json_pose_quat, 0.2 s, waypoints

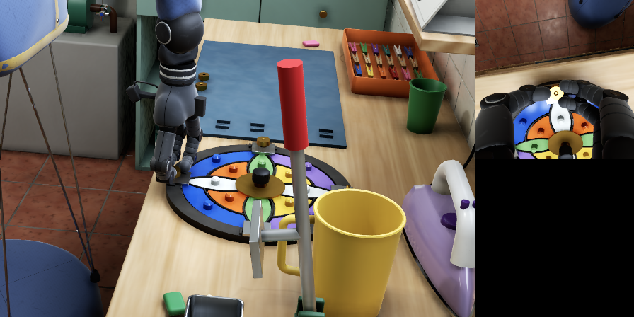R 578 -417 864, -1 0 -100, 9 100 0, 12, tips 0 -18 158, 15 16 159, -15 17 160. Base. Camera 869 -1579 1522, -14 88 -46, 98 19 7
{"arm": {"position": [0.578, -0.417, 0.864], "rotation": [0.005, -0.043, -0.999, -0.001], "gripper": 0.012, "thumb": [0.000, -0.018, 0.158], "index": [0.015, 0.016, 0.159], "middle": [-0.015, 0.017, 0.160]}, "base": [0.000, 0.000, 0.000]}

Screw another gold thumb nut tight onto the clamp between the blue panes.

{"arm": {"position": [0.578, -0.416, 0.864], "rotation": [0.006, -0.255, -0.967, 0.002], "gripper": 0.000, "thumb": [0.000, -0.007, 0.152], "index": [0.015, 0.007, 0.155], "middle": [-0.015, 0.007, 0.154]}}
